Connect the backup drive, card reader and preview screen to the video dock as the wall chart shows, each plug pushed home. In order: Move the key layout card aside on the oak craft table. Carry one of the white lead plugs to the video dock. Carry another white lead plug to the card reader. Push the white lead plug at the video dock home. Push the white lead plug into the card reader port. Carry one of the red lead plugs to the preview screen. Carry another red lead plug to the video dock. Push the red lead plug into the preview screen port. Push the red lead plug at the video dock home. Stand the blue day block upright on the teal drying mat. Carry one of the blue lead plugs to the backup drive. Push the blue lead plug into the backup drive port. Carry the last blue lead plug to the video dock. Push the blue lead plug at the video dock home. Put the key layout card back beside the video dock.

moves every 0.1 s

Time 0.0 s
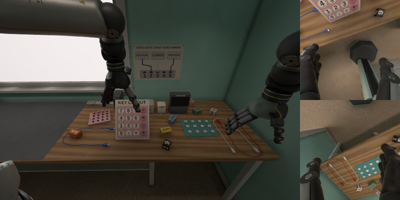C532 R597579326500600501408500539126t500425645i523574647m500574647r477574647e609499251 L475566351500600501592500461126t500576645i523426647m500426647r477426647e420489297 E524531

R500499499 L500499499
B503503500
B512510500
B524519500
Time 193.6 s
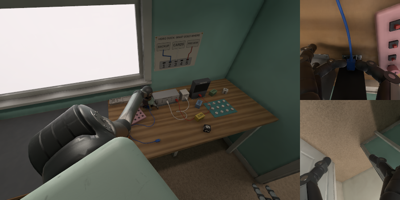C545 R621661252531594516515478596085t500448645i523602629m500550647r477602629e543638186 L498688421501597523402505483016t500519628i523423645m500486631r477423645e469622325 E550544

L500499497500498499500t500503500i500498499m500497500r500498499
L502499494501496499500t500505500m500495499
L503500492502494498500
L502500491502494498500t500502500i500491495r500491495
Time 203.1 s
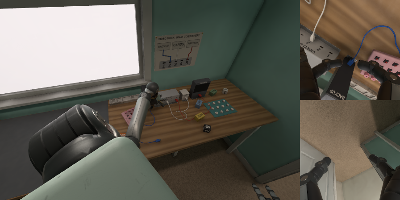C545 R621661252531594516515478596085t500448645i523602629m500550647r477602629e543638186 L511664404507596526433524430029t500524629i523401633m500477631r477400632e482631306 E550544

L521473477496472490500r500496497
L517477481496473490500
L513481486496473490500
L509486490495473490500
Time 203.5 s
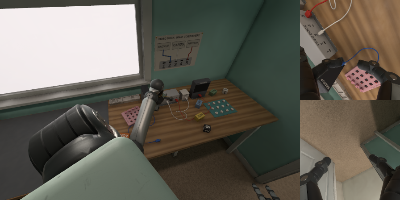C545 R621661252531594516515478596085t500448645i523602629m500550647r477602629e543638187 L519655397510596526467528410029t500524629i523401633m500477631r477398630e485632302 E550544

L505491495495473491500
L502494499495473491500
L501495501495474491500
L500495500495474491500
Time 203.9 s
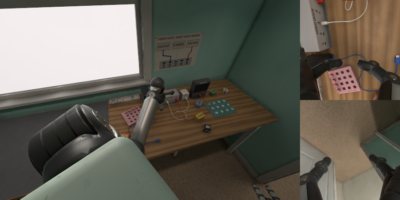C545 R621661252531594516515478596085t500448645i523602629m500550647r477602629e543638187 L521652395514596524511522403029t500524629i523401633m500477631r477397629e486631303 E550544

L500496500494473492500
L500496500494472492500
L501497500494472492500
L500500499493473492500
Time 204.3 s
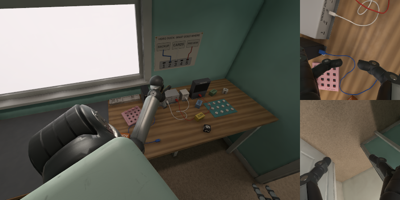C545 R621661252531594516515478596085t500448645i523602629m500550647r477602629e543638187 L522650395517596522556509418029t500524629i523401633m500477631r477397629e486631305 E550544

L499503499492473492500
L498506499492473493500
L497510499491473494500
L497513498490474495500
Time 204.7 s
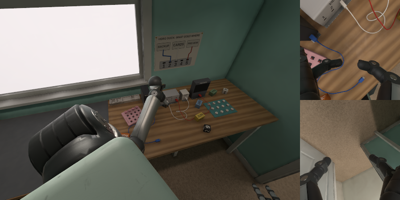C545 R621661252531594516515478596085t500448645i523602629m500550647r477602629e543638187 L521654395519597517585492448029t500524629i523401633m500477631r477397629e486630306 E550544

L497514498490474495500
L497514498490473496500
L497514497490473497500
L497514497489473497500
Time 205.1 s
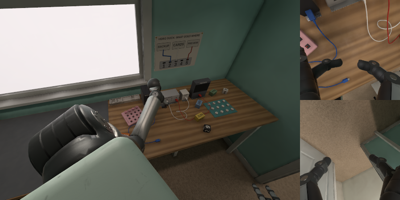C545 R621661252531594516515478596085t500448645i523602629m500550647r477602629e543638186 L520660395520598510598481489029t500524629i523401633m500477631r477397629e486630308 E550544

L497514498489473497500
L497514498490473498500
L497514497490473498500
L497514497490473499500
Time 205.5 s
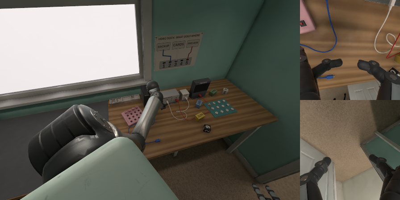C545 R621661252531594516515478596085t500448645i523602629m500550647r477602629e543638186 L519667394521598503592479533029t500524629i523401633m500477631r477397629e487629310 E550544

L497514498489473499500
L497514498489473500500
L497514498489473500500
L497514498489473501500
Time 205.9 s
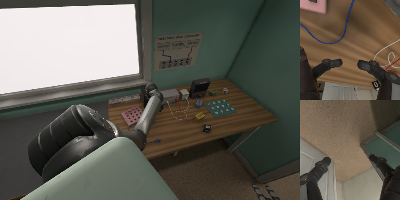C545 R621661252531594516515478596085t500448645i523602629m500550647r477602629e543638186 L518673393522597496573486567029t500524629i523401633m500477631r477397629e488627313 E550544

L497514497489473501500
L497512497490475502500
L497510498491479502500
L498508499493483502500
